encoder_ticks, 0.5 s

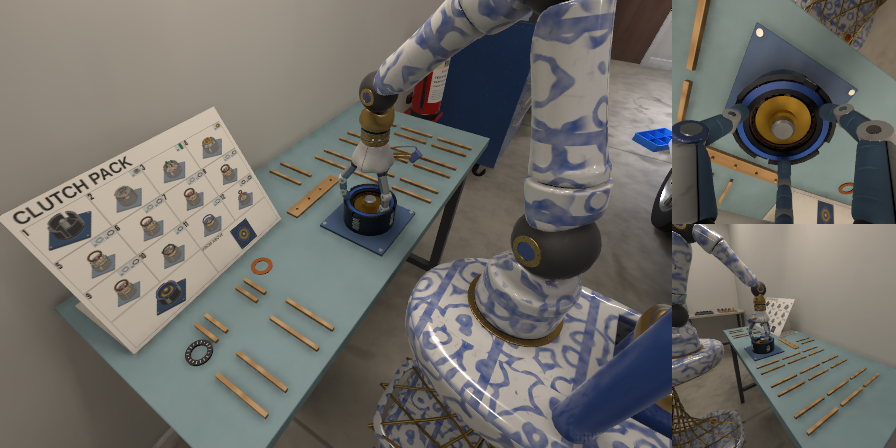R joints 32 17 19 121 -8 43 -98, 423 -99 80, 0 0 -100, 0 100 0, 89, tips 0 -53 147, 46 26 146, -45 26 146. Torso joints 521. Base. Camera 117 472 604, 42 -59 -69, -82 -58 0
2414,2243,2265,3423,1958,2540,932,89,0,-53,147,46,26,146,-45,26,146,521,0,0,2048

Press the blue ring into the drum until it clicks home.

2411,2254,2262,3428,1951,2525,938,89,0,-52,146,46,26,147,-46,26,146,520,0,0,2048
